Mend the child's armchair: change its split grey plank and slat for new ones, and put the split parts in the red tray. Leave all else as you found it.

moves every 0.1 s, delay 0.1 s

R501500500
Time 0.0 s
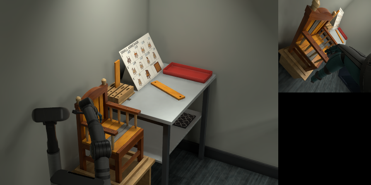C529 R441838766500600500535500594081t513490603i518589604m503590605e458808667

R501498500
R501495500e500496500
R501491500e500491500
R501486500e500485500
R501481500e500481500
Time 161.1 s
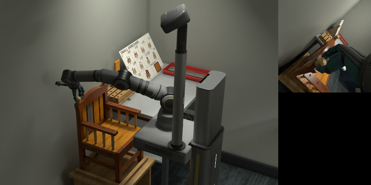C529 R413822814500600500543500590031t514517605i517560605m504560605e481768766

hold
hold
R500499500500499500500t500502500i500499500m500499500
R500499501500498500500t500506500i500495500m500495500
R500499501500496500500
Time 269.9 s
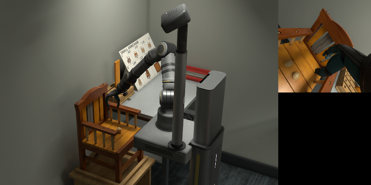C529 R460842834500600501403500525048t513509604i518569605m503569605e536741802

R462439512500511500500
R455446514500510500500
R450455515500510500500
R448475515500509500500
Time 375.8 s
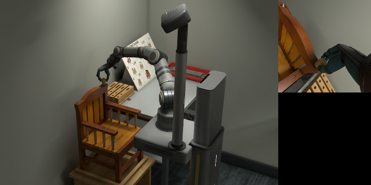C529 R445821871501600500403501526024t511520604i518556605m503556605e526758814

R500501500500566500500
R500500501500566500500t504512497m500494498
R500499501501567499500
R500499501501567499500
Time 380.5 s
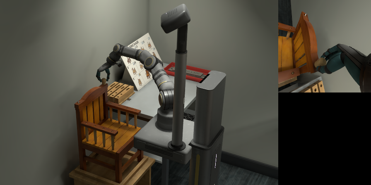C529 R445821872500600500401500483026t513517605i518556606m503555606e521771819

R500499501500545500500t501513497i500492497m501496498
R501500500500556499500t501509498i500495498m501498499
R501500500500560499500
R501501500500560500500t502509498i499493498m500497499
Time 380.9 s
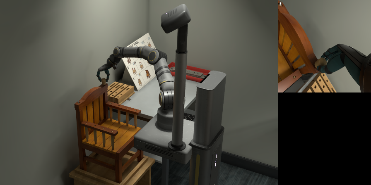C529 R445822872501600500404501529024t512519604i518555605m504555605e525757813

R501500500500560500500t502510498i499492498m500495499
R501500500500560500500t503510498i499491498
R501499500501561500500e450504462
R501499500501561499500
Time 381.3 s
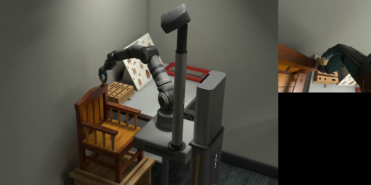C529 R445822872500600498448501585024t512520604i518556605m504556605e511747797

R501499500501561499500t501509498
R500499499501560498500
R500499499501557498500
R499499498501540499500
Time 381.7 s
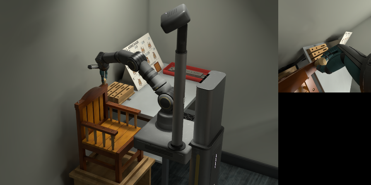C529 R445821872499600499520501598024t514519604i518555606m504555605e496756791

R500499498
R500499498500506500500
hold
hold
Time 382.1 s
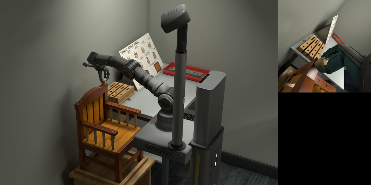C529 R445821872499600500553500585024t513519604i518555606m504555605e491767794

hold
R500499498499497500500t500508499i499493498m500497499
R500499499499492500500t500503499i500497499m500499499
R500499499500474500500t500499500i500501500m500501500
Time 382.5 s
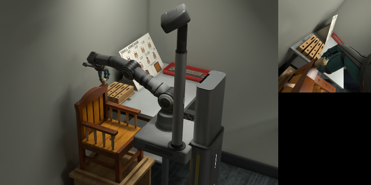C529 R445821872500600500553500585024t513519604i518556606m504555605e491767794

R500499499500455500500i500501500m500501500
R500499498500441500500t500498500i500502500m500502500
R500500498499437500500t500498500i500502500m500503500
R500501499499436500500
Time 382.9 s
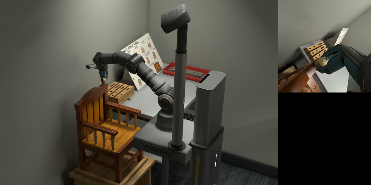C529 R445821872500600500512500599027t513518604i518558606m503557605e497754790

R499501499500435500500t499500500i500501500
R499499499500435501500t500501500
R499498500500436501500
R499496501500436502500
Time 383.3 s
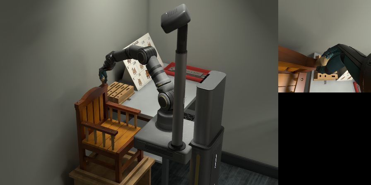C529 R445822871502600499439502579031t513517604i518560606m503560606e513748799

R500496502500437502500
R500496502499441503500
R500497502499447502500i500501500m500501500
R500499501499457502500
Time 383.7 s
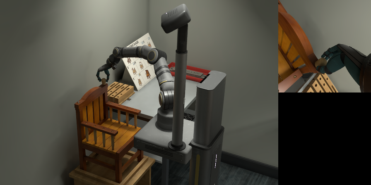C529 R445821872501600501401501516030t513518604i518560606m503560605e525760815

R501501500499473501500
Rt499501500
R501500500500497500500
hold
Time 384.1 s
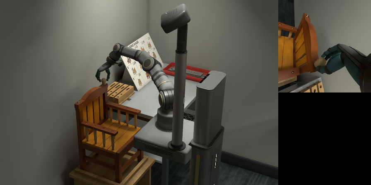C529 R445821872500600500403500477031t513517604i518561606m503561606e518774819

hold
R500500500500501500500t500504500i499493499m500495499
R500500500500502500500t500505500
R500500500500504500500t500502500i500493500m500495500
R500499500500505500500t500499500i500499500m500496500
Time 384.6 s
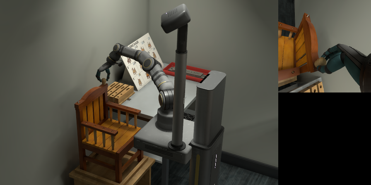C529 R445821872500600500403500477026t512519605i518557606m503557605e518774819

R500500500500508500500t500503499i500498499m500501500
R500500500500514500500t501509498i499495498m500500499
R500499500500530500500t502513498i499493498m500499499e522467493
R500499500500545500500m500497499
